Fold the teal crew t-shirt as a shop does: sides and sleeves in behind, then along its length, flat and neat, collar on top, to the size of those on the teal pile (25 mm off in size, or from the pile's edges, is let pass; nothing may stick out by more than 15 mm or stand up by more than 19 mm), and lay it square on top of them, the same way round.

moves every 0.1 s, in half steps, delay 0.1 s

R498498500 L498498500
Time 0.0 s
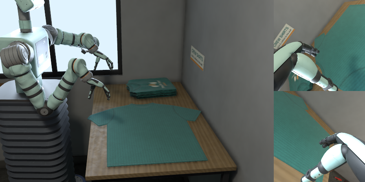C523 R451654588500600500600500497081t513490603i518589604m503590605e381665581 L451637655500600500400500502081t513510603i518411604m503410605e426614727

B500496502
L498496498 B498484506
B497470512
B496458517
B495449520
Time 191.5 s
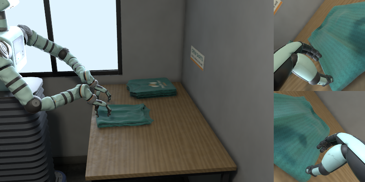C523 R451701628510600502598490516049t513508605i518571605m504570606e369656573 L446701681509600501400509497051t513492604i517429605m504429605e372635733

R510498501501504484500 L512498499501498484500
R512500501503504484500 L512500499501496484500
R512502501503504484500 L512500499501496484500
R510500503501504482500 L510500499501498482500
R508500503501502482500 L510500501501498482500
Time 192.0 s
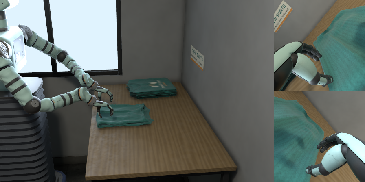C523 R455701628524597503596476512049t513508605i518571605m504570606e367658574 L451701681524597502403524495051t513492604i517429605m504429605e370639731

R508502501503502482500 L508500499499496482500
R508502501503504484500 L506502498499496482500
R506502500501504484500 L506504500501498484500
R504504500501504484500 L506504500501498484500
R504508500503502490500 L504508500501498490500
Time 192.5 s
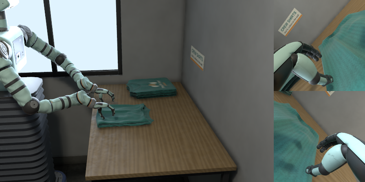C523 R458702629539592504592461509049t513508605i518571605m504570606e365659576 L454702681539592503408539492051t513492604i517429605m504429605e367644727

R504514500500500494500 L504512500500498494500
R504522500 L504520498
R502526500 L502526500e505502480
R502524500 L500524500
R500520500 L500520500
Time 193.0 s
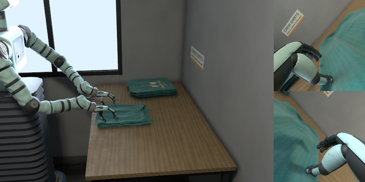C523 R460708629542591504590458509049t513508605i518571605m504570606e365659579 L455708681543590504410543492051t513492604i517429605m504429605e368645723

R498510500 L498512500
hold
hold
Rt500498500
hold
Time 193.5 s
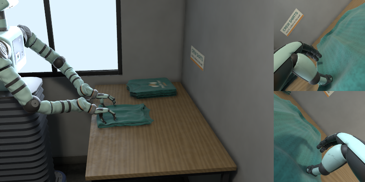C523 R460710629542591504590457509048t512509605i518571605m504570606e365659580 L455710681542590504410543492049t513491604i517429605m504429605e368646722

R494500500 L494498500
R488500497t501498500 L488498499
R482500497t501497500 L484500499t500503501
R478500498t501495500 L480498499
R476500496 L474498498
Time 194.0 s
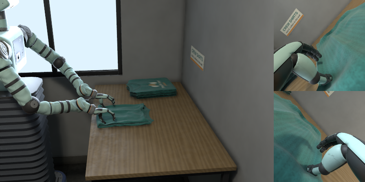C523 R457711629542591504590458509047t513511604i518571605m504570606e363661579 L453711680542590504410543492047t513489605i517429605m504429605e366647723

R474498496t500494500e485508485 L472500498t500506500
R470498496t500493500e483508485 L472500498
R470500496t500493500 L470500498t500507500
R470500498t500493500 L468500498
R470500498t500493500 L470500498t499508500
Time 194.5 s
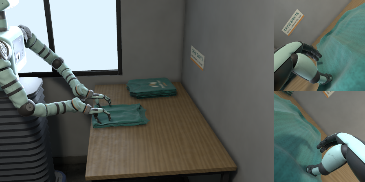C523 R450710628542591504590457509048t513510604i518571605m504570606e357663575 L446710680543590504410543491048t513490605i517429605m504429605e361649727

R472500496 L470500498t499508499e489504511
R474500496 L472500498
R474502496t500493500 L474502498
R476500496 L478502498t500507499
R480500497t499493499 L480500499
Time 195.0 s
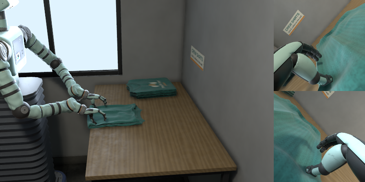C523 R444710628542590504590457509049t513508605i518571605m504570606e351665573 L439711679542590504410543491050t512491604i517429605m504429605e358651730

R484502497 L484500499
L490500499t500507500
L494500500
hold
Rt500494500
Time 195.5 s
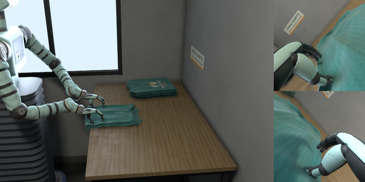C523 R442710628542591504590458509050t513507604i518571605m504570606e350665573 L437710679542590504410543491051t513492604i517429605m504429605e356651730

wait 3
R496500500t500495501e507496492 Lt500506500
Re526488478
Re542480469
Re548474467
Rt500491499i500503500m500503500e550470470 L498500500t500508500i501499500m500498500
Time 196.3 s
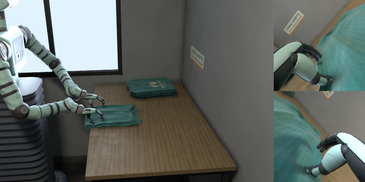C523 R441710628543590504590457509050t512508605i518571605m504570606e355663569 L437710679542590504410543491051t513492604i517429605m504429605e356651730

R498492498t500488499i500505500m500506500e536476477 L498490500t500512500i501496501m500495500
R498478496500500498500t500488499e513488483 L496478500500500498500t500513500
R496470496t500489499e501496488 L496468502500500496500i500497500
R496466498500500496500t500495499e499498490 L496464502500500494500t501505499
R494470498501500492500t500504500e497500492 L494470500501500492500t500496500
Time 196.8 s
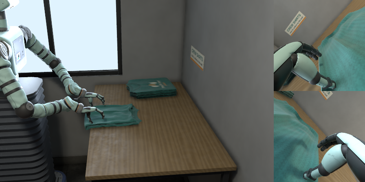C523 R441706627544590504589456509067t512496604i518575605m504576606e362658562 L437706679544590504411544492067t512505604i518425606m504424605e356650733

R492480499503500488500t500507501 L492480499501500488500t500493500
R486486499501500484500 L484486499501500484500t500493500
R476488498501500482500t500504500 L474488498501500482500
R466490498501500480500 L466490498501500480500
R460492497502500478500 L460492497503500480500e474512504
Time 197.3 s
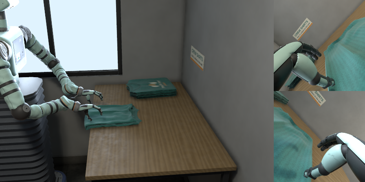C523 R438701627555583505583445508060t513503605i518575605m504576605e355660560 L433701679555583505417555492060t513497604i518425605m504424605e350653734

R458492497502500478500 L458494497504500478500
R456496495502500478500 L458496495502500478500
R460500495504500478500 L462498495502500478500
R466502498504500478500e478506500 L466502498502500476500
R470506498502500478500e484506505 L468508498502500476500
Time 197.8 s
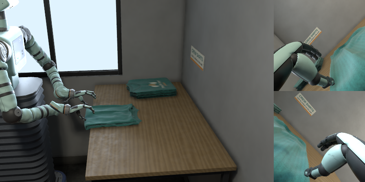C523 R428700626569572507571430507060t513503604i518575605m504576605e347663558 L424700678569572506429570493060t513497604i518425605m504424605e343657734

R472510498502500476500e483508509 L472512496502500478500
R474516498502500478500 L474516496502500478500
R476518496501500480500 L476518498502500478500
R480520499501500480500 L480518499501500480500
R486520499501502480500 L484520499501500482500
